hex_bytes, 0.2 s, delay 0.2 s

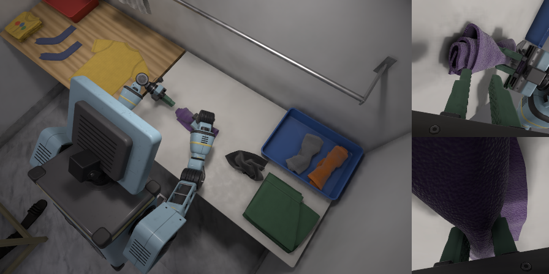R -117 1243 551, -33 90 27, -64 -1 -77, 23. L -250 1186 648, 72 52 -46, 49 -85 -18, 23. Base. Camera 1267, -4 94 35, 100 5 0

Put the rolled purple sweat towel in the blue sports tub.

7C87EF778800800800D1C8088267CA80D809734C3F800800800
